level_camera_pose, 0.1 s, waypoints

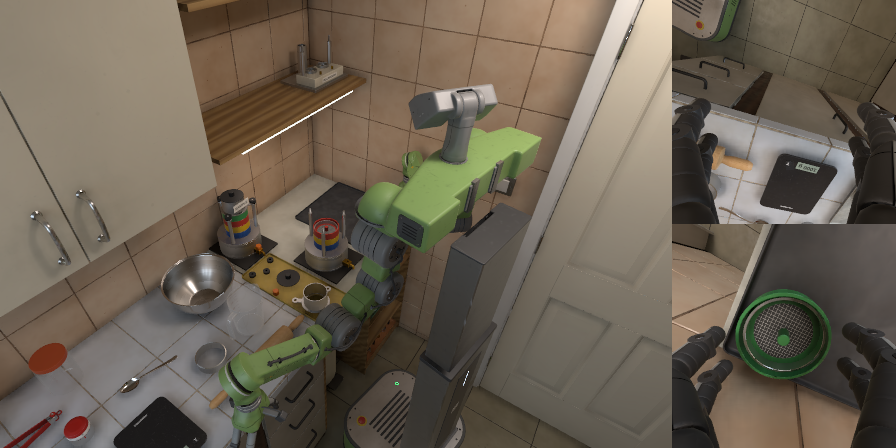R 328 1156 1530, 0 100 0, -100 0 9, 105, tips 18 -61 147, 18 61 147, -18 61 147, -18 -60 147. L -195 1038 459, 0 100 0, -31 0 -95, 126, tips 18 74 147, 18 -74 147, -18 -74 147, -18 74 147. Base. Camera 1221, 0 63 77, 100 0 0
R582789632500600500400500509105t500500500i500500500m500500500r500500500 L451759365500600500469500405126t500500500i500500500m500500500r500500500 B500500500

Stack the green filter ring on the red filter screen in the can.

R582793633500600500400500508105 L451759365500600500470500405126
